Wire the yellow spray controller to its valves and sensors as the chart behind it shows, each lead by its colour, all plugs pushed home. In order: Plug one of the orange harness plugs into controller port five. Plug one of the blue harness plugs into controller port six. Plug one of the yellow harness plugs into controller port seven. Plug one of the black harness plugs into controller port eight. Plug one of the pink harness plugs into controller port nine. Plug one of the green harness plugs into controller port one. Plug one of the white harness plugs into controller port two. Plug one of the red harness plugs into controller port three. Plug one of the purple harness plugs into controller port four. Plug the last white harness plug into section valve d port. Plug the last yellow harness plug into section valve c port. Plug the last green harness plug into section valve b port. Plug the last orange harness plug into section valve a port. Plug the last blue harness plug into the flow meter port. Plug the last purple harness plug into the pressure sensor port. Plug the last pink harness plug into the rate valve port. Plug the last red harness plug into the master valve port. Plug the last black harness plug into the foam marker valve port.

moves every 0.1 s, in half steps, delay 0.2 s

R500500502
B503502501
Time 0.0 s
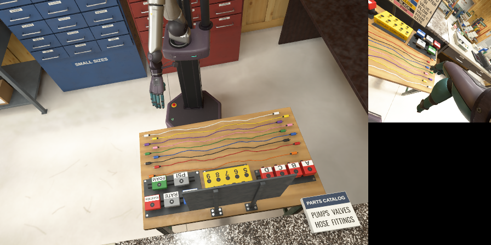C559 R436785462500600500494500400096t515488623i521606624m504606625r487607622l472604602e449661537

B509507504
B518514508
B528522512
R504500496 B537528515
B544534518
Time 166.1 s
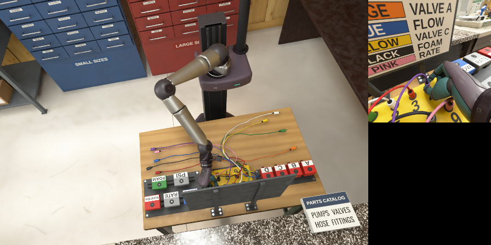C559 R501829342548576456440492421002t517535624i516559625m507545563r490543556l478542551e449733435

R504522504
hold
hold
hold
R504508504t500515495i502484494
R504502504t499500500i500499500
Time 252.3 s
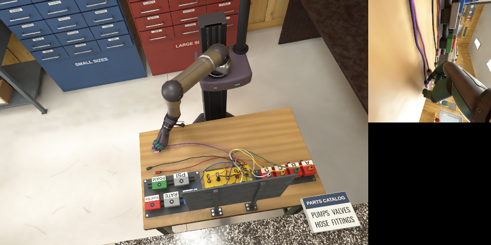C559 R415846417424564488515499401013t515526624i515565625m506543574r490540566l479539560e459727428

Rt500504500i501495500
hold
Ri501494500
Rt500504500i501494500
hold
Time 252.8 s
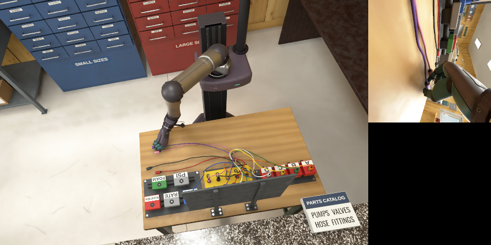C559 R415847417424564488515500401007t515530624i516561626m506543574r490540566l479539560e459727427

Rt500504500i501493499
Rt500503499i501493498r500500499
Rt501508497i502488495m500500497r500500497l500500498
Rt501513496i502484494l501500497
Rt501514496i502486495m501500497r500500497
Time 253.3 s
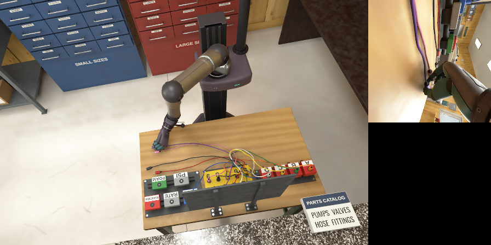C559 R415847417424564488515500401005t515531624i516557626m506543573r490540565l479539559e459727427

Rt501515496m501500497r500500497l501501497
Rm500500497r500500497
Rm500500497r500500497l500500498
Rt502514496m500500497r500500497l500500498
hold
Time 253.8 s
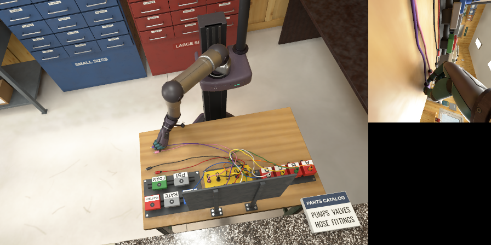C559 R415847417424564488515500401004t515532624i516557626m506544568r490540561l479540555e459727427

Rm500500497r500501497l500501498
R502496502
R502472498500502496500
R507444491501506488500t501511497i502488496m500501498r499501499l500501498
R515408469503516468500t501507498i501492497
R527388450503528448500t501506499i501494498r499502500l500501499
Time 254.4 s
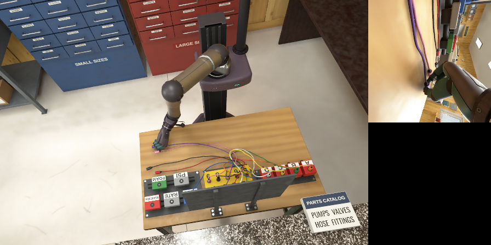C559 R415844416425566489514500401004t515532624i516557626m507544564r490541557l479541552e460723428

R537386433502536434500i501493497l500500501e536322582
R543396426499538428500t501509497i501492497r500501500l500500501
R546412424495540425500t501511497i501490497
R544426424491540425500t501512496r500500499l500500499
R543438426489540425500t501513496i502487495
